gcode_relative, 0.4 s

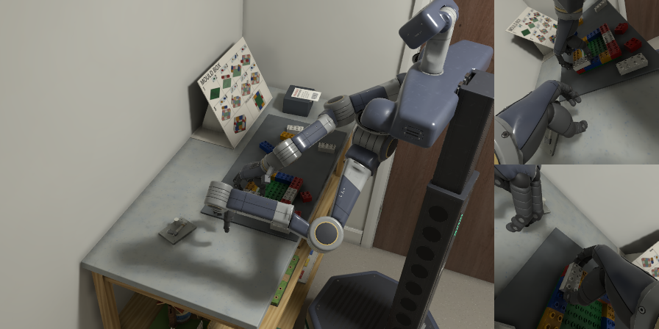R 445 270 60, 2 -6 -100, 98 19 1, 60, tips 15 7 124, 23 82 125, 6 82 125, -10 43 56, -22 42 51. L 412 442 79, 0 0 -100, -50 87 0, 39, tips 15 -20 125, 23 -74 125, 7 -74 125, -10 -40 66, -21 -39 60. Base. Camera -300 1441 1269, 43 -66 -62, -83 -56 3

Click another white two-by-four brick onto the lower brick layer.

T1 G91 G1 X-1.1 Y0.0 Z2.7 A0.0 B0.0 C0.0 S72.2
T1 M100 (thumb) 0.1 -6.5 0.0
T1 M100 (index) 0.1 7.3 0.0
T1 M100 (middle) 0.1 7.2 0.2
T1 M100 (ring) 0.1 -2.2 4.1
T1 M100 (little) -0.6 -1.6 3.7
T2 G91 G1 X0.0 Y0.0 Z0.0 A0.0 B0.0 C0.0 S39.0
